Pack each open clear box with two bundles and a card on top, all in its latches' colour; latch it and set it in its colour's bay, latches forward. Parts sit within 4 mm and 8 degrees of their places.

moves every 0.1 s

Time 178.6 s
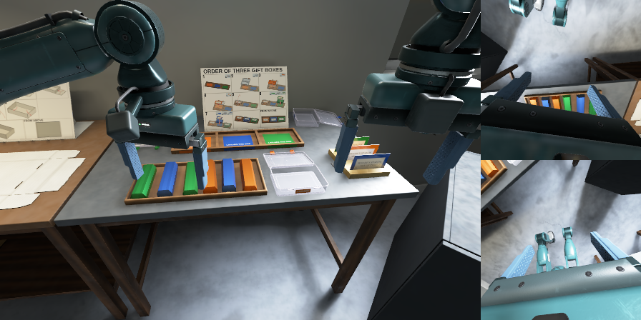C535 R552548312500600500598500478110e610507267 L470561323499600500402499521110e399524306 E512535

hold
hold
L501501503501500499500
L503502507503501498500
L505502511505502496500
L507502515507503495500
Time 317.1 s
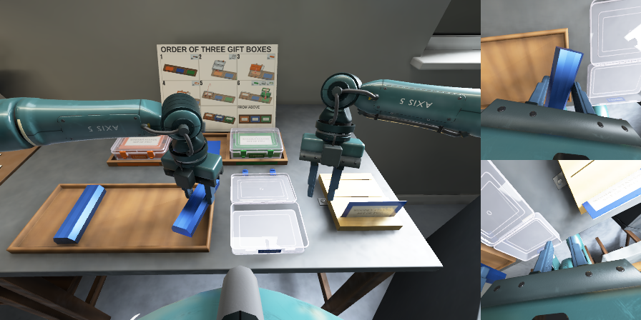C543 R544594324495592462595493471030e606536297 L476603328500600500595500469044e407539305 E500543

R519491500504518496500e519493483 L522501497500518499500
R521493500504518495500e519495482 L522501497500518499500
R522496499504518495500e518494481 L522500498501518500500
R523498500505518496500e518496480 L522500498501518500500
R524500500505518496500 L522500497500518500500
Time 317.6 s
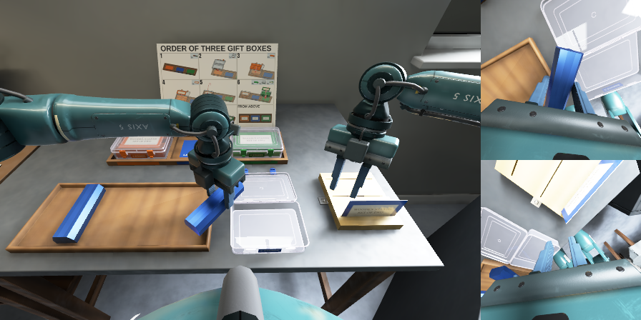C543 R556590323491596473577490437030e616532287 L489603326500600500577500436044e417539309 E500543

R525500500505518495500 L522500498500518500500
R525501499504518495500 L521501498500518500500
R524500500504518496500 L521500498500518499500
R524500500505518496500 L522500497500518499500
R525500499505518495500 L522500497501518500500
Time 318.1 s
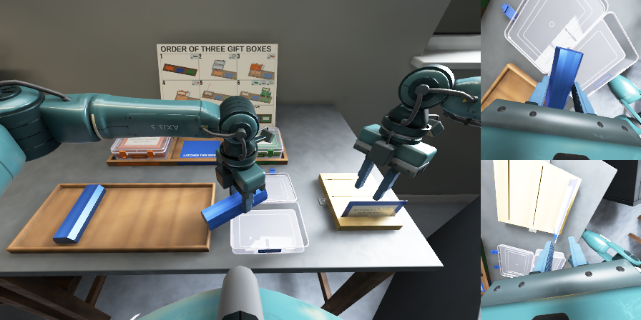C543 R569590323491598485551491414030e624533276 L501604325501600499551499414044e427540312 E500543

R526500499504518495500 L522501497501519500500
R525500499504518496500 L521500498500518500500
R525500499505518495500 L521500498500518500500
R525500499505518495500 L522500497500518500500
R525500499504517496500 L521501497501518500500
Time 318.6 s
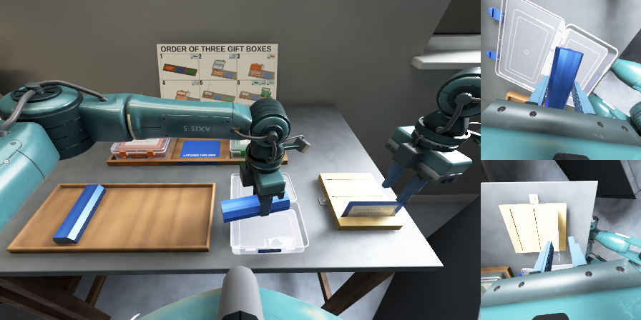C543 R583590322496600496518496402030e630535265 L513604324500600499519499402044e439540314 E500543

R522500500503515496500 L518500498501515499500
R517500500503512497500 L514500499500511499500
R509500500502507498500 L507500500500506500500
L502500500
L500500500500501500500
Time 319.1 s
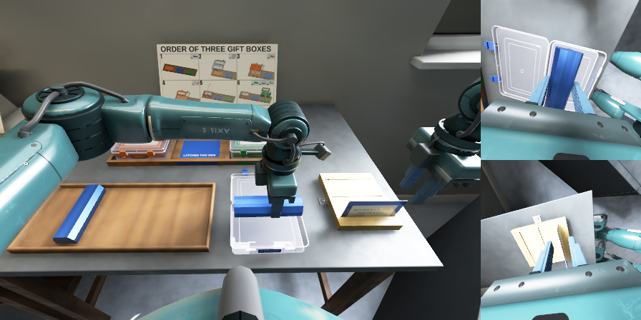C543 R590590322500600500500500400030e632536260 L519604324500600500502500400044e444541314 E500543

hold
hold
R499513502 L500509498500499500500
R499526504500499500500 L500519496500498500500
R499530504 L501524497
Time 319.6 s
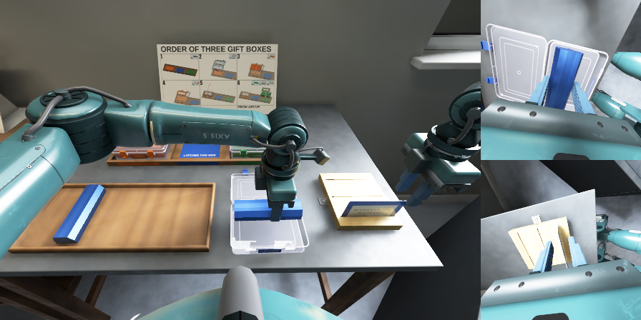C543 R590595323501600500501500400030e631537261 L519608323500600500502500400044e445543314 E500543

R500524502 L501522499
R500514500 L500518500
L500514500
L500508500
R500500500
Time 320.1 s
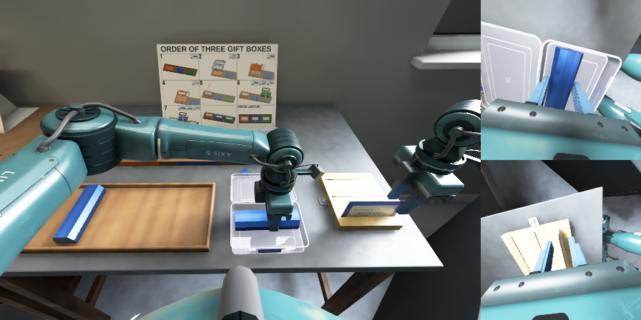C543 R590602324500600500501500400030e631538262 L519617322500600500502500400044e445548313 E500543

hold
R500500500500500500496 L500500500500500500510
L500500500500500500504
R500500500500500500496
R500500500500500500496
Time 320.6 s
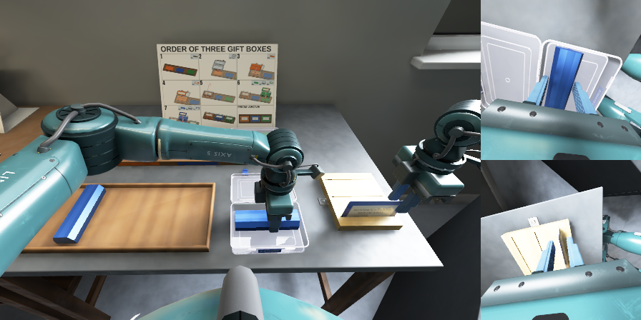C543 R590602324500600500501500400024e631538262 L519617322500600500502500400048e445548313 E500543

R500500500500500500496
R500500500500500500496
R500500500500500500496
R500500500500500500496
R500500500500500500496
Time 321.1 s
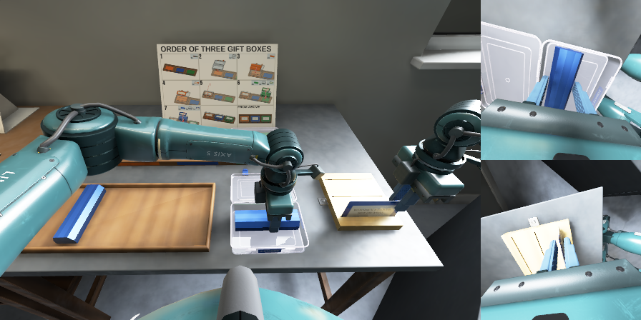C543 R590602324500600500501500400014e631538262 L519617322500600500502500400048e445548313 E500543

R500500500500500500496
R500500500500500500497
R500500500500500500497
hold
R500500500500500500497
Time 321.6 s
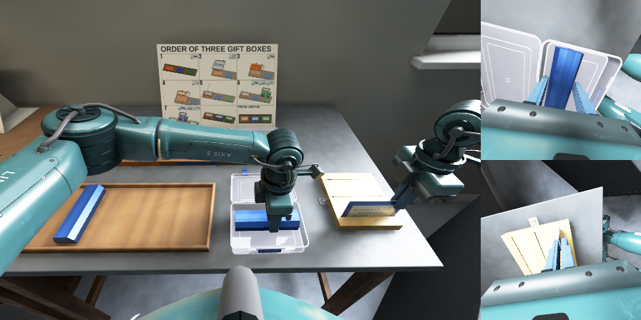C543 R590602324500600500501500400004e631538262 L519617322500600500502500400048e445548313 E500543

hold
hold
hold
hold
R500491500 L496496500505500501500
R500482500e500493498 L493492500509500501500
